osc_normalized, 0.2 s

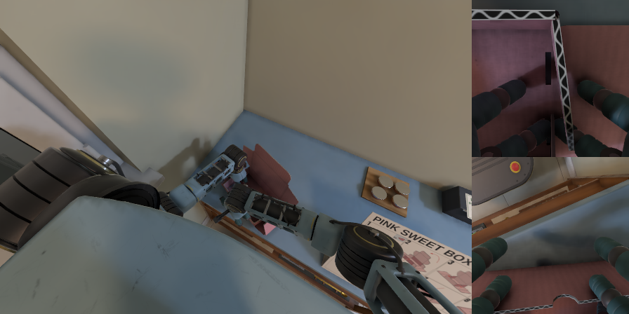R 276 139 57, 6 13 -99, 38 92 14, 70, tips 19 -43 129, 19 43 129, -19 43 129, -19 -43 129. L 410 202 17, 4 -2 -100, 39 92 0, 41, tips 18 29 129, 19 -28 129, -19 -5 126, -19 9 128. Base. Head 30 58. Camera 109 34 777, 46 27 -85, 50 -87 0

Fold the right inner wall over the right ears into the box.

[0.016, -0.008, -0.001, 0.000, 0.000, 0.000, -0.24, 0.000, 0.000, 0.000, 0.000, 0.000, 0.000, 0.000, 0.000, 0.000, 0.000, 0.000, 0.000, 0.001, 0.001, 0.019, 0.019, 0.052, 0.000, 0.28, -0.002, -0.007, 0.006, 0.000, 0.007, 0.006, 0.000, 0.000, 0.000, 0.000, 0.000, 0.000, 0.000, 0.000, 0.000, 0.000, 0.000]
